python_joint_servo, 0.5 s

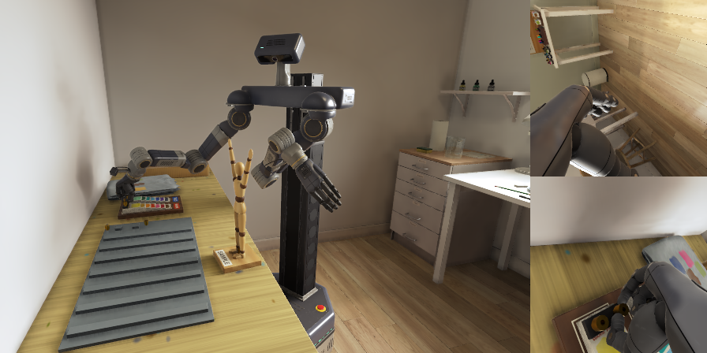R joints 45 48 -57 73 1 -99 84, 541 -423 50, 0 0 -100, 16 -99 0, 4, tips 16 34 106, 18 61 108, 6 43 66, -9 41 59, -22 41 54. L joints -69 45 81 135 -95 -94 -35, 200 342 185, -70 29 -65, -58 -76 29, 96, tips 15 12 123, 21 -106 124, 4 -106 125, -13 -107 122, -28 -104 102. Torso joints 516. Base. Camera 1057 883 533, -70 -66 -27, -69 72 1
right.servo_j([0.783, 0.835, -0.992, 1.272, 0.026, -1.726, 1.460])
right.gripper.move(0.004)
right.move_thumb(0.016, 0.034, 0.106)
right.move_index(0.018, 0.061, 0.108)
right.move_middle(0.006, 0.043, 0.066)
right.move_ring(-0.009, 0.041, 0.059)
right.move_little(-0.022, 0.041, 0.054)
left.servo_j([-1.204, 0.790, 1.410, 2.356, -1.663, -1.634, -0.613])
left.gripper.move(0.096)
left.move_thumb(0.015, 0.012, 0.123)
left.move_index(0.021, -0.106, 0.124)
left.move_middle(0.004, -0.106, 0.125)
left.move_ring(-0.013, -0.107, 0.122)
left.move_little(-0.028, -0.104, 0.102)
torso.move(0.516)
base.move(0.000, 0.000, 0.000)

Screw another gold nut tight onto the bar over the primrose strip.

right.servo_j([1.196, 0.806, -1.176, 1.471, 0.475, -1.197, 0.456])
right.gripper.move(0.008)
right.move_thumb(0.017, 0.031, 0.106)
right.move_index(0.018, 0.063, 0.108)
right.move_middle(0.006, 0.044, 0.070)
right.move_ring(-0.009, 0.040, 0.061)
right.move_little(-0.021, 0.040, 0.056)
left.servo_j([-1.201, 0.792, 1.407, 2.356, -1.665, -1.634, -0.615])
